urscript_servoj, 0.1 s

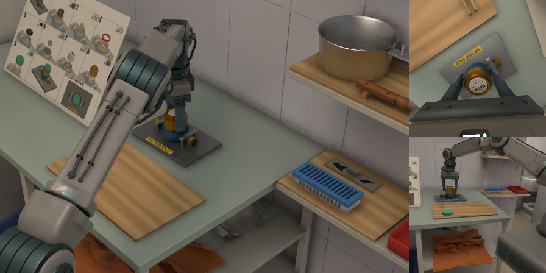R joints -1 60 28 53 -25 72 -113, 725 150 869, 0 -1 -100, 68 74 -1, 72. Torso joints 457. Base. Camera -466 -603 1786, 72 40 -57, 50 -87 2
servoj([-0.0219, 1.0500, 0.4854, 0.9177, -0.4444, 1.2652, -1.9760])
rq_move(88)
set_torso([0.457])
set_base([0.000, 0.000, 0.0000])

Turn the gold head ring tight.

servoj([-0.0228, 1.0510, 0.4848, 0.9161, -0.4442, 1.2658, -1.9761])
rq_move(139)
